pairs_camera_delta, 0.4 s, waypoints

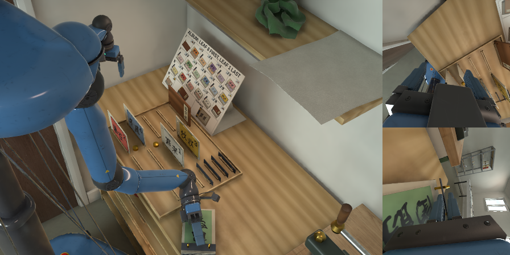R 30 382 1417, 22 89 -40, 0 -41 -91, 13. L -340 -234 1775, -1 70 72, 98 15 -14, 94. Base. Camera 2136, 1 -70 -72

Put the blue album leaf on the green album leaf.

R: position x=+0 y=-6 z=+3 grip=+8 | L: position x=+1 y=+0 z=+0 rotation rx=-0.2 ry=+0.1 rz=+0.4 | base forward=+0 left=+0 turn_left=+0.0
